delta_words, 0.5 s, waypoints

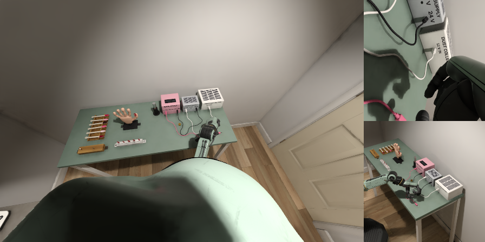R 256 774 456, 63 77 9, -8 -5 100, 14, tips 22 33 128, 23 80 130, 8 53 89, -13 48 80. Base. Head 25 56. Camera 834, 0 83 56, 100 0 0

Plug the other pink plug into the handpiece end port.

R right 29 down 25 near 9 tipnear 2 ccw 7 tipright 6 open 1t500500500i500500500m500500501r500500500
